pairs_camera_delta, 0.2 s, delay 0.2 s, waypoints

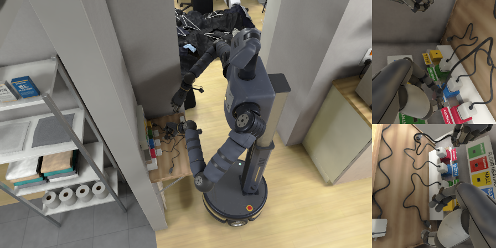R -59 -105 1663, -29 49 82, -36 74 -57, 42, tips 15 18 124, 23 76 125, 6 76 125, -10 40 66, -21 39 60. L -110 75 1491, -58 67 47, 30 71 -64, 4, tips 16 -34 124, 15 -61 126, 6 -45 63, -10 -43 56, -22 -42 51. Base. Camera 1385, -6 -63 -78

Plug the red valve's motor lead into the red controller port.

R: position x=+0 y=+1 z=-1 grip=+1 thumb thumb_x=+0 thumb_y=+0 thumb_z=+0 index index_x=+0 index_y=+0 index_z=+0 middle middle_x=+0 middle_y=+0 middle_z=+0 ring ring_x=+0 ring_y=+0 ring_z=+0 little little_x=+0 little_y=+0 little_z=+0 | L: position x=-34 y=-32 z=-3 rotation rx=-0.1 ry=-1.1 rz=-1.2 grip=-4 thumb thumb_x=+0 thumb_y=-9 thumb_z=-2 index index_x=+1 index_y=+10 index_z=-3 middle middle_x=+0 middle_y=+0 middle_z=+0 ring ring_x=+0 ring_y=+0 ring_z=+0 little little_x=+1 little_y=+0 little_z=+0 | base forward=+0 left=+0 turn_left=+0.0
